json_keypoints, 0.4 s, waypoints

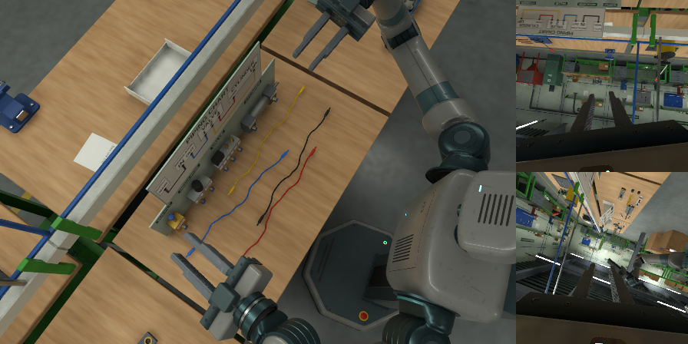R 506 -238 759, 32 94 -13, -94 29 -20, 34. L 573 241 784, 89 -29 -35, 21 95 -25, 34. Base. Camera 397 246 1467, 15 -27 -95, -93 -37 -4
{"right": {"points": [466.9, -350.1, 774.5, 531.0, -245.5, 764.4, 480.1, -229.6, 753.7]}, "left": {"points": [466.5, 275.8, 825.6, 579.1, 266.5, 777.0, 567.7, 215.5, 790.4]}, "base": [0.0, 0.0, 0.000]}

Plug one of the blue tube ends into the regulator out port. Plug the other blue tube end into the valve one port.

{"right": {"points": [524.0, -330.5, 748.2, 600.8, -242.6, 787.0, 552.5, -217.6, 787.7]}, "left": {"points": [528.0, 276.1, 756.3, 641.2, 278.7, 708.3, 642.2, 234.0, 738.6]}}
